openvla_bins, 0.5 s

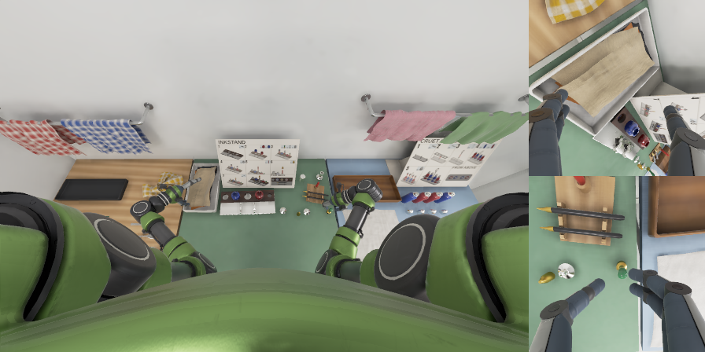R 344 160 899, 0 45 89, 100 0 1, 33, tips 0 -25 146, 12 24 147, -12 24 147. L -368 79 895, 32 -3 95, 53 -82 -21, 126, tips 0 75 145, 12 -74 147, -12 -74 147. Base. Head 0 63. Camera 959, 0 -46 -89

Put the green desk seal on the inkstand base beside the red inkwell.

131 129 130 128 128 128 66 128 128 128 128 128 128 128 128 128 128 128 128 128 128 128 255 128 128 128 128 128 128 128 128 128 128 128 128 128 128
